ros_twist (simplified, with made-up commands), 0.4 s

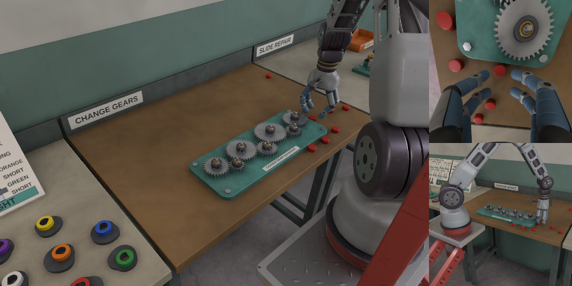R 639 -365 34, 1 0 -100, 98 19 1, 36, tips 19 -26 146, 18 26 147, -18 26 146, -18 -25 146. Base. Camera 169 477 608, 60 -50 -62, -64 -76 0

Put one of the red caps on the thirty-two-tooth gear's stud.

twist: {linear: {x: -0.003, y: 0.003, z: -0.038}, angular: {x: 0.00, y: 0.00, z: 0.00}}
gripper: {position: 0.029}
thumb: {thumb_x: 0.000, thumb_y: 0.007, thumb_z: 0.000}
index: {index_x: 0.000, index_y: -0.007, index_z: 0.000}
middle: {middle_x: 0.000, middle_y: -0.004, middle_z: 0.000}
ring: {ring_x: 0.000, ring_y: 0.004, ring_z: 0.001}
cmd_vel: {linear: {x: 0.000, y: 0.000}, angular: {z: 0.000}}
